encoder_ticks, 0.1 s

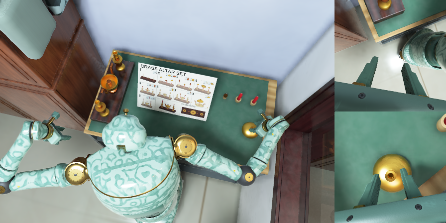R joints 128 135 -95 91 -123 117 -115, 186 -663 79, 29 20 -94, 56 -83 0, 40. L joints 135 90 -73 140 -95 123 -45, 331 298 268, 14 -26 -95, -88 -48 0, 47. Torso joints 157. Base. Camera -107 -131 1444, 34 -6 -94, -23 -97 -2
3501,3585,971,3083,650,3378,736,40,3580,3074,1220,3640,962,3449,1536,47,157,0,0,2048

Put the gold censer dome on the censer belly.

3532,3591,944,3080,630,3370,733,40,3578,3075,1218,3641,961,3446,1536,47,158,0,0,2048
